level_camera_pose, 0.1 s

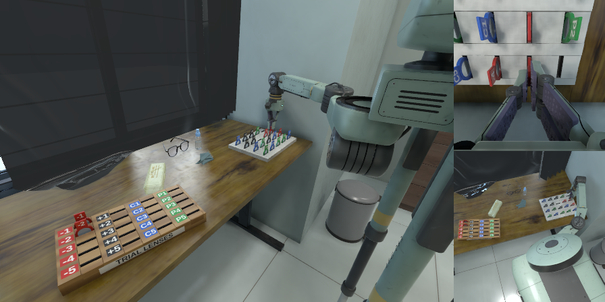R 255 387 1103, 0 100 0, -77 0 64, 3. Base. Camera 451, 1 44 90, 100 -2 0
R564597526500600500423500564003 B500500500

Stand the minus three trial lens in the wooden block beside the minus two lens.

R564595526500600500423500564000
